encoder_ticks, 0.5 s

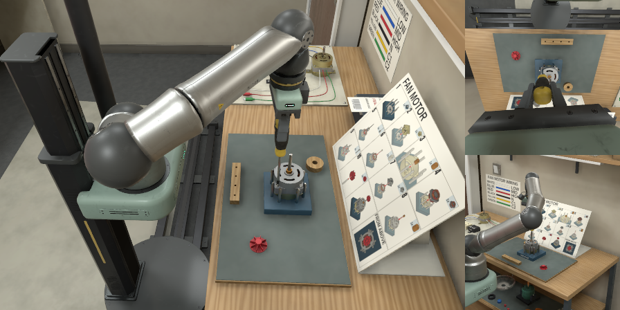R joints -103 -61 -63 113 -52 101 -140, 406 -78 263, -2 0 -100, -10 100 0, 31. Torso joints 470. Base. Camera 342 -717 802, -5 72 -69, 100 5 -2
878,1356,1328,3329,1458,3195,459,31,470,0,0,2048

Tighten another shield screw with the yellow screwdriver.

884,1359,1318,3337,1458,3182,484,22,470,0,0,2048
